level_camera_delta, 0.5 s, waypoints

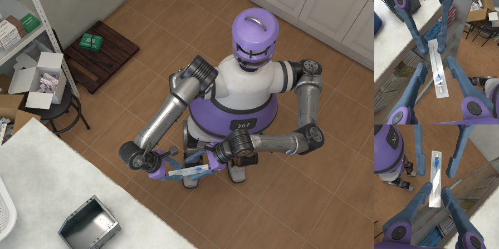R 15 1208 417, 65 76 3, 4 0 -100, 22. L 66 1206 429, -68 71 -15, -21 0 98, 46. Camera 1295, 3 90 44, 100 -4 0

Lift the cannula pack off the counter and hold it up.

R500500500500500500495 L500500500500500500470
